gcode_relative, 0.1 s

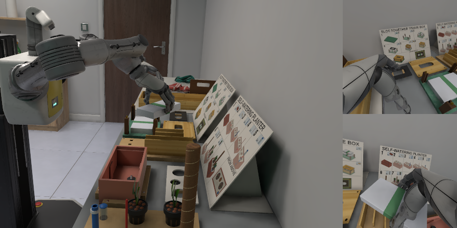R 590 -210 222, 21 28 -94, 84 -54 3, 81, tips 9 -9 131, 24 89 136, 7 86 137, -10 85 132. L 548 339 184, -4 -50 -87, -100 7 0, 104, tips 9 10 133, 25 -112 135, 7 -113 135, -11 -113 131. Base. Camera 536 -1301 539, 8 95 -30, 100 -7 5

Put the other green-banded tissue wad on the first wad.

T1 G91 G1 X-4.4 Y23.0 Z-4.4 A-0.2 B-0.3 C3.8 S65.9
